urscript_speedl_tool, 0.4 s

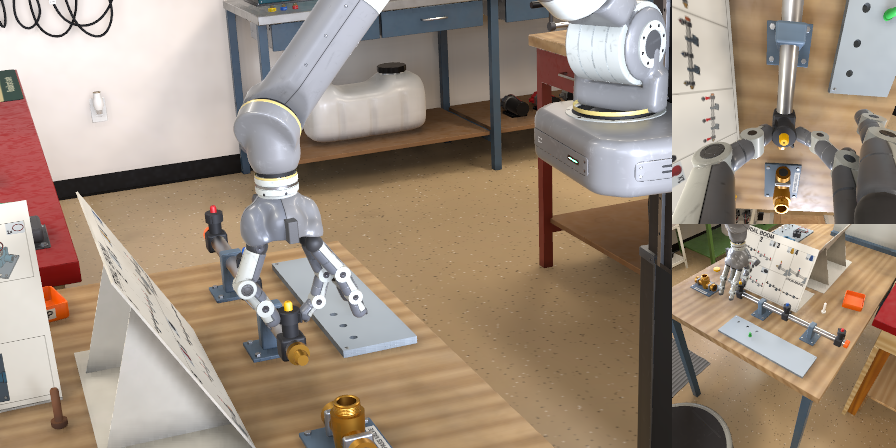R -111 621 1475, 0 100 0, 94 0 33, 26, tips 0 -26 175, 30 100 174, 0 23 177, -30 95 176. Base. Camera 735, -2 32 95, 100 7 0

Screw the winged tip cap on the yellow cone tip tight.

speedl(in_tool([0.000, 0.000, -0.002, 0.00, 0.00, 0.42]), a=5)
rq_move(237)
set_thumb([0.000, 0.000, 0.000])
set_index([0.000, 0.000, 0.000])
set_middle([0.000, 0.000, 0.000])
set_ring([0.000, 0.000, 0.000])
set_base([0.000, 0.000, 0.000])
